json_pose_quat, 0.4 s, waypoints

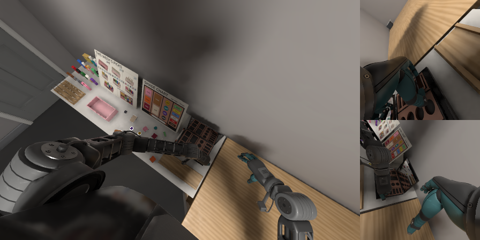R 379 -233 264, 0 1 -100, 70 71 1, 96, tips 15 -12 123, 21 106 124, 4 106 125, -13 107 122. L 337 -60 13, 23 10 -97, -3 99 10, 23, tips 17 -20 106, 17 -73 107, 6 -45 63, -10 -43 56. Base. Head 35 69. Camera 206 32 896, 30 21 -93, 57 -82 0
{"right": {"position": [0.379, -0.233, 0.264], "rotation": [0.001, -0.381, -0.925, -0.005], "gripper": 0.096, "thumb": [0.015, -0.012, 0.123], "index": [0.021, 0.106, 0.124], "middle": [0.004, 0.106, 0.125], "ring": [-0.013, 0.107, 0.122]}, "left": {"position": [0.337, -0.060, 0.013], "rotation": [0.115, -0.011, 0.992, 0.050], "gripper": 0.023, "thumb": [0.017, -0.020, 0.106], "index": [0.017, -0.073, 0.107], "middle": [0.006, -0.045, 0.063], "ring": [-0.010, -0.043, 0.056]}, "base": [0.000, 0.000, 0.000], "head": [0.610, 1.201]}

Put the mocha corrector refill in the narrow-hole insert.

{"right": {"position": [0.380, -0.233, 0.263], "rotation": [-0.001, -0.381, -0.924, -0.005]}, "left": {"position": [0.339, -0.061, 0.009], "gripper": 0.008, "thumb": [0.017, -0.026, 0.105], "index": [0.017, -0.068, 0.106], "ring": [-0.010, -0.043, 0.055]}, "base": [0.000, 0.000, -0.001]}
